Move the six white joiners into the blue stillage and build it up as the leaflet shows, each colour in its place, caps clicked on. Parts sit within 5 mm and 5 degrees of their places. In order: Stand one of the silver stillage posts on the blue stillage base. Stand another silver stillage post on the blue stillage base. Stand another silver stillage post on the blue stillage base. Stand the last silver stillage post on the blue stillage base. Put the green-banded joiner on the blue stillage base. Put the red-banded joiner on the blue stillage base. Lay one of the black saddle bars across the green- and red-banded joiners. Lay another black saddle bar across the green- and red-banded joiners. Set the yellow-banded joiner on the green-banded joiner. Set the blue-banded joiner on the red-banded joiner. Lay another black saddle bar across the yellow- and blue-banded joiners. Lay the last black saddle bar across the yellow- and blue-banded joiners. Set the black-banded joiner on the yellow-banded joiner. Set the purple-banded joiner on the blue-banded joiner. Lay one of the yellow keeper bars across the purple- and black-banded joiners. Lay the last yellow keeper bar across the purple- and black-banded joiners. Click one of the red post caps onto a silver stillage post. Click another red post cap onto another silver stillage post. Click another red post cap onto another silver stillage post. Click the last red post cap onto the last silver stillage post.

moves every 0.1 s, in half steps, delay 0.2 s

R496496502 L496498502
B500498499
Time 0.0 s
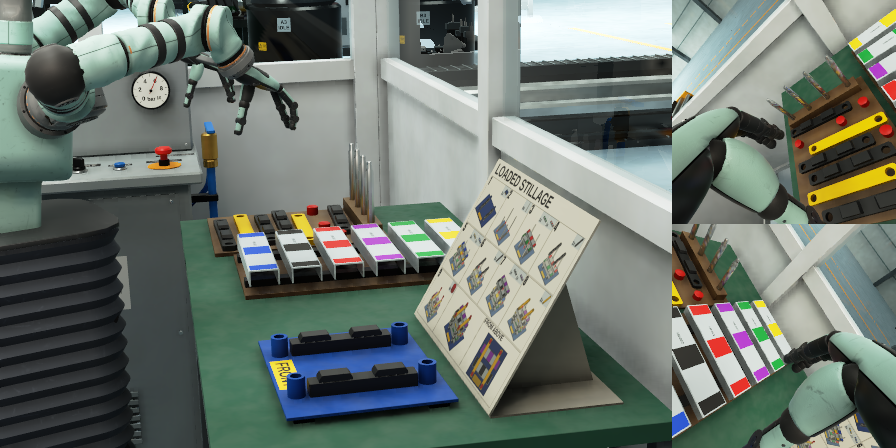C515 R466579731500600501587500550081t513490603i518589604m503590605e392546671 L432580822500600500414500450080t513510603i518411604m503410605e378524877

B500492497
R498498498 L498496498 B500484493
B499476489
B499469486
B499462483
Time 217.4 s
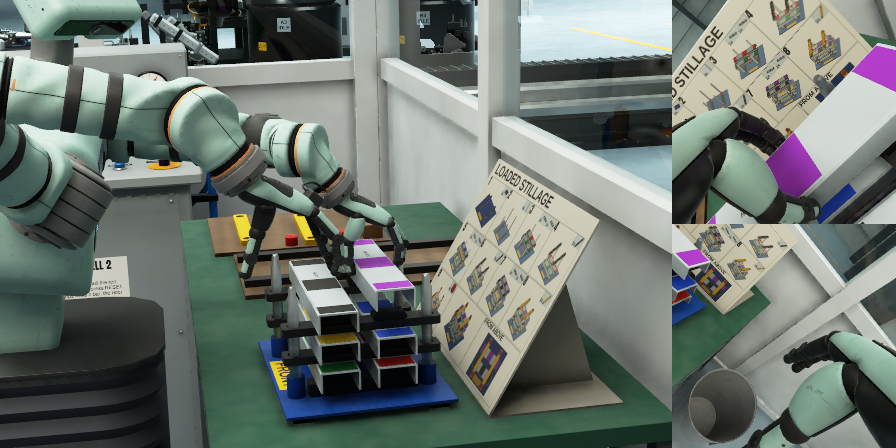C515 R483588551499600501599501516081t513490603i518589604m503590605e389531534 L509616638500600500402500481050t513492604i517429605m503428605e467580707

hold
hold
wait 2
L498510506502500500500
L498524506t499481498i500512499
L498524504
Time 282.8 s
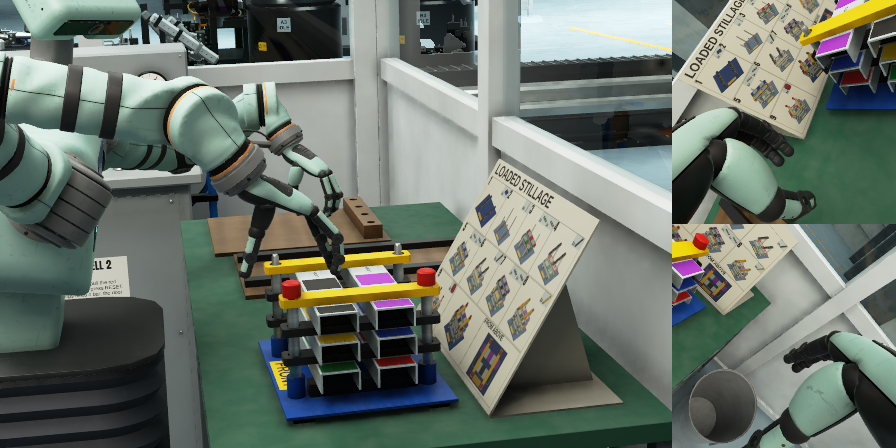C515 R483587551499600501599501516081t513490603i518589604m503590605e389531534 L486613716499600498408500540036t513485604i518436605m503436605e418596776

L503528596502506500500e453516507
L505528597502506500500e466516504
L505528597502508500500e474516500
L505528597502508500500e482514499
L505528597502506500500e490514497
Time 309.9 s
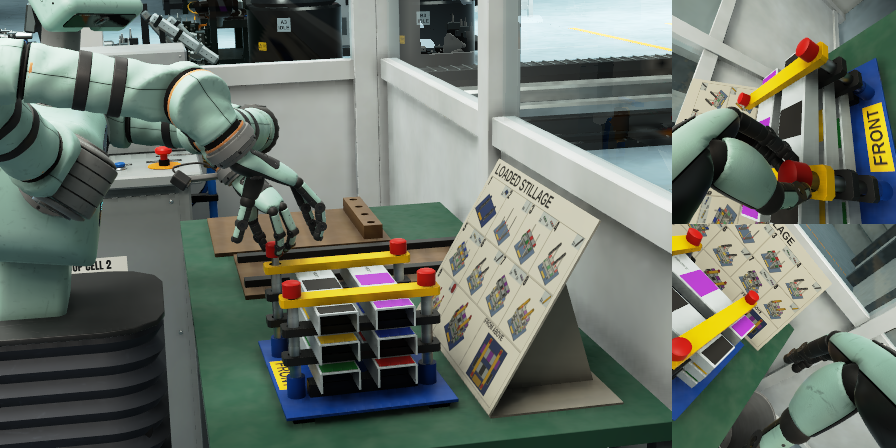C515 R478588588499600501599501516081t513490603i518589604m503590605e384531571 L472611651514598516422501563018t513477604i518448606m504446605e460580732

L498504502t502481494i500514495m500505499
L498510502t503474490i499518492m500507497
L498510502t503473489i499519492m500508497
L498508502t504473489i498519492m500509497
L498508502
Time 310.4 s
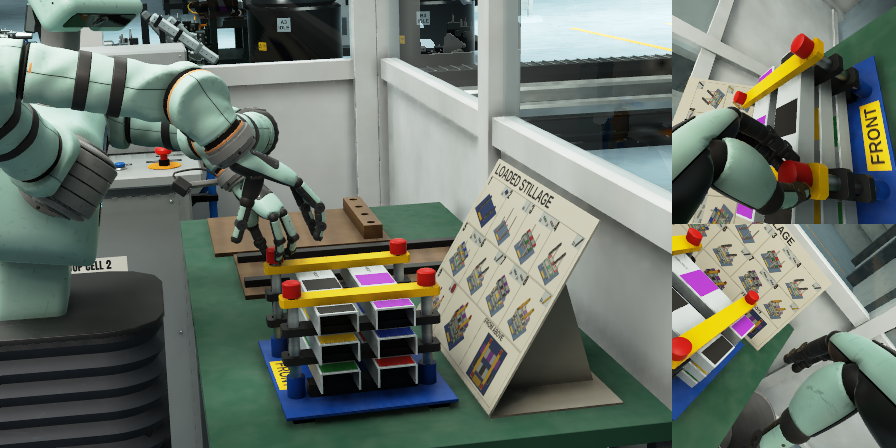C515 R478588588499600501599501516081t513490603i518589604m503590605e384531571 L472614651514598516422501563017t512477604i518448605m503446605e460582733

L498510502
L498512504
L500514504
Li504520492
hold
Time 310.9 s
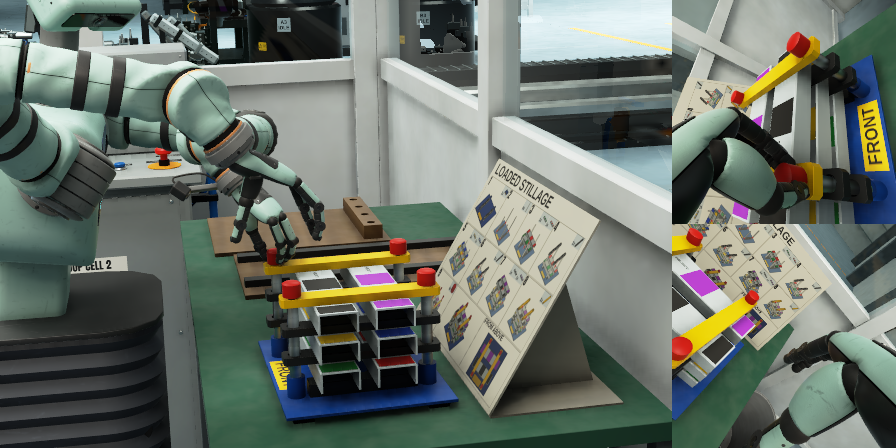C515 R477587588499600501599501516081t513490603i518589604m503590605e384531571 L472615651514598515422501563016t512476604i513449605m503447605e459583733

hold
L500498504t501486496i503511496m501504498
L500490504t500499500i499500500m500501500
L500490502t500501500i499499500m500499500
Lt500501500i499498500m500498500
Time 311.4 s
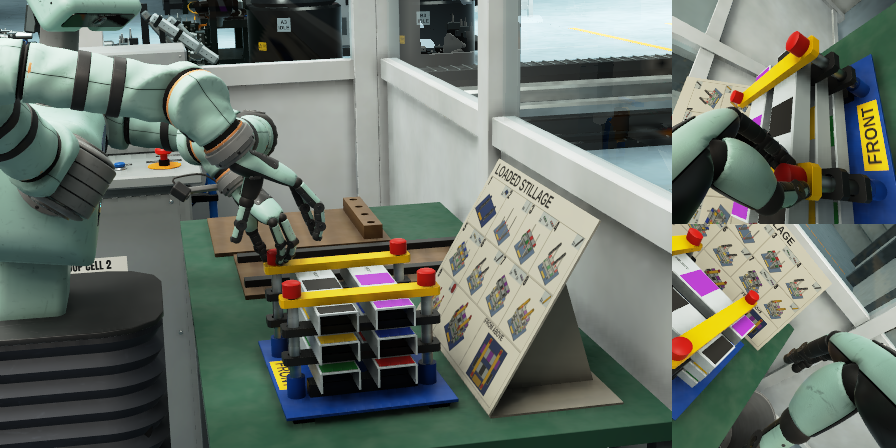C515 R477588588499600501599501516081t513490603i518589604m503590605e384531571 L472615651514598515422501563016t513477604i514449605m503447605e460583733

Lt499501500i499498500m500497500
L496492504t499501500i499497500m500497500
L496480504t499507500i500491500m500492500e500496496
L500464506t500511500i501487500m500488500
L507444521t500509500i503489500m501490500
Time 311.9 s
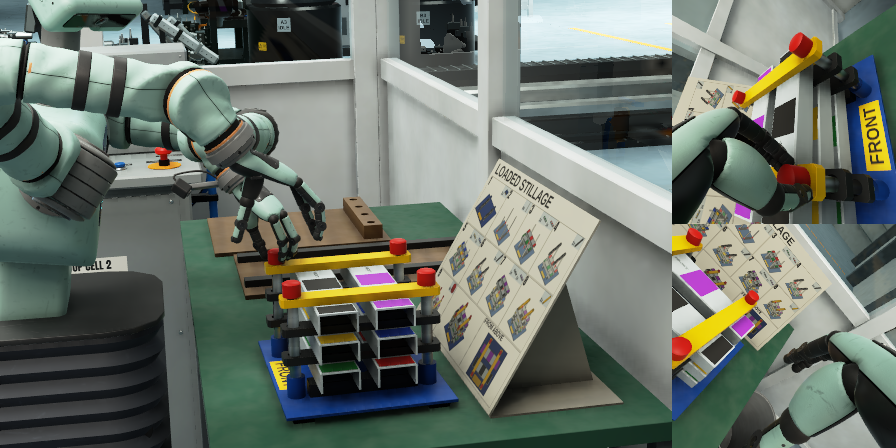C515 R478587588499600501599501516081t513490603i518589604m503590605e384531571 L472613651514598516422501563022t513480605i513445605m502443605e460582733

L511430541i503493500
L516430557i504497500
L519438568
L519446566e500480554
L518452559e499484548
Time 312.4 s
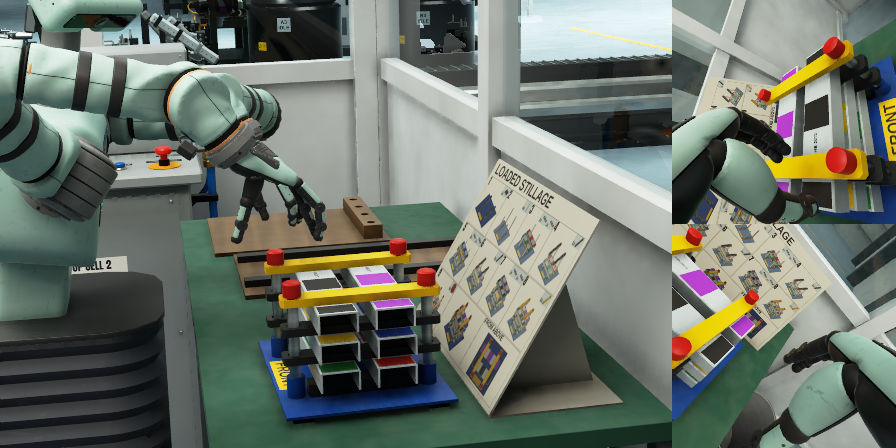C515 R478588588499600501599501516081t513490603i518589604m503590605e384531571 L475597661514598515422501563045t512490605i517432605m503432606e461572743

L514460551e497484540
L511466541e498490532
L504478522
L499492508
hold
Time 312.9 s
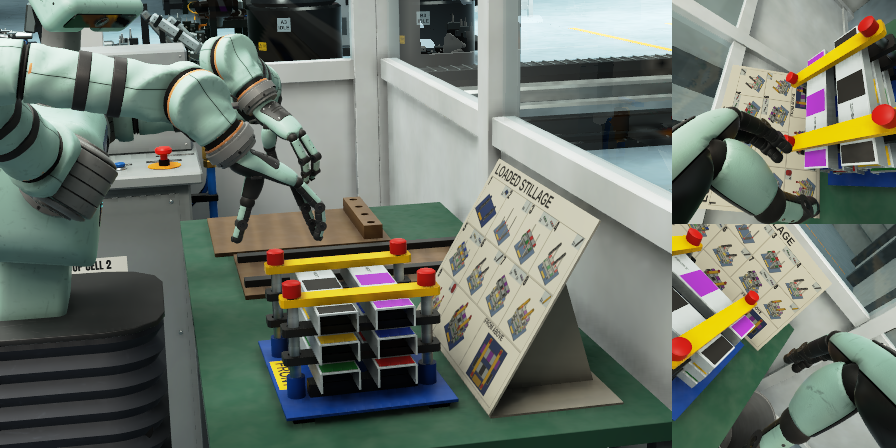C515 R478588588499600501599501516081t513490603i518589604m503590605e384532571 L480587675514598515423501563045t512490605i518432605m503432606e460568753

hold
hold
hold
hold
hold
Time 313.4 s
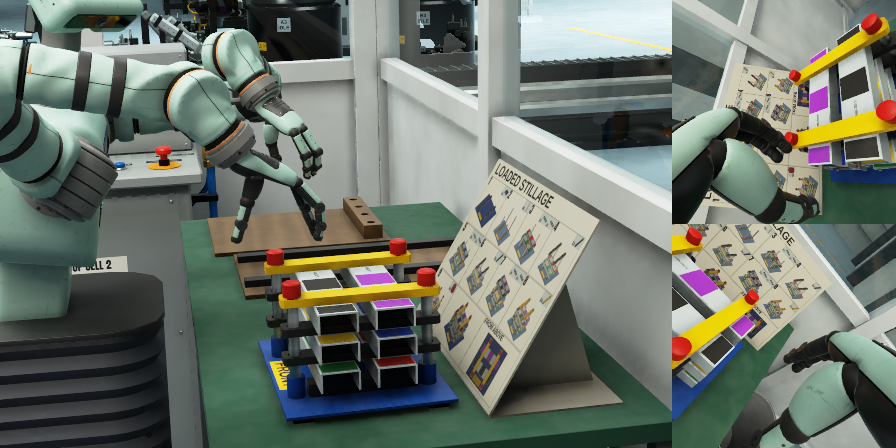C515 R478588587499600501599501516081t513490603i518589604m503590605e384532571 L480586675514598516422501563045t512490605i518432605m503432606e460568753

hold
hold
hold
hold
hold
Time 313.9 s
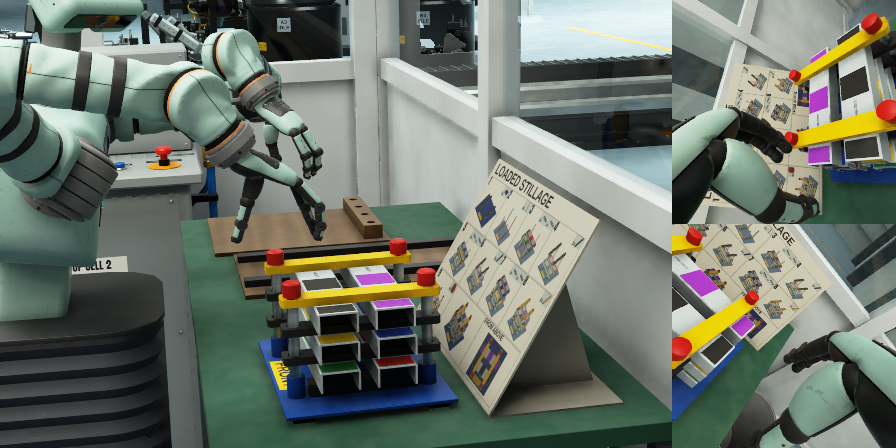C515 R478588588499600501599501516081t513490603i518589604m503590605e384532571 L480586675514598516422501563045t512490605i518432605m503432606e460568753

done
